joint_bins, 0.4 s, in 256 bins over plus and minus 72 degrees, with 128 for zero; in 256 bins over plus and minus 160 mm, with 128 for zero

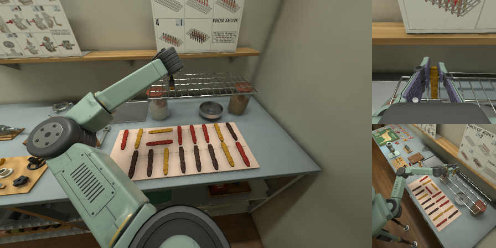R joints -53 101 70 105 131 68 120, 910 -2 250, 92 2 -38, 1 -100 -2, 19. Torso joints 561. Base. Head -6 43. Camera 239 -9 476, 73 -8 -68, -11 -99 0

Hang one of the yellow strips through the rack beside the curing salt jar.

127 126 131 130 125 130 128 24 128 128 128 128 128 128
